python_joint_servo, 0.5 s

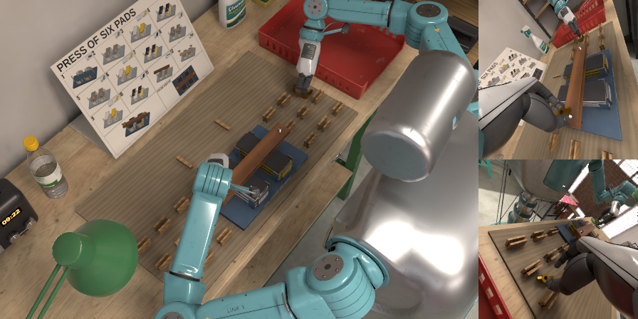R joints 84 55 -87 73 123 -84 -96, 471 -316 960, 0 1 -100, -34 94 1, 15, tips 15 26 124, 15 68 125, 7 43 75. L joints 58 44 -51 126 61 -78 20, 430 114 1016, 0 0 -100, -67 75 0, 5, tips 16 -33 124, 16 -61 125, 7 -45 62. Torso joints 338. Base. Camera -11 597 2107, 35 -43 -83, -79 -62 0
right.servo_j([1.463, 0.954, -1.515, 1.272, 2.144, -1.467, -1.676])
right.gripper.move(0.015)
right.move_thumb(0.015, 0.026, 0.124)
right.move_index(0.015, 0.068, 0.125)
right.move_middle(0.007, 0.043, 0.075)
left.servo_j([1.019, 0.771, -0.894, 2.191, 1.063, -1.360, 0.341])
left.gripper.move(0.005)
left.move_thumb(0.016, -0.033, 0.124)
left.move_index(0.016, -0.061, 0.125)
left.move_middle(0.007, -0.045, 0.062)
torso.move(0.338)
base.move(0.000, 0.000, 0.000)

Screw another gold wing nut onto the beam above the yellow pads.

right.servo_j([1.456, 0.956, -1.514, 1.268, 2.136, -1.459, -1.681])
right.move_middle(0.006, 0.044, 0.075)
left.gripper.move(0.000)
left.move_thumb(0.017, -0.043, 0.121)
left.move_index(0.017, -0.051, 0.122)
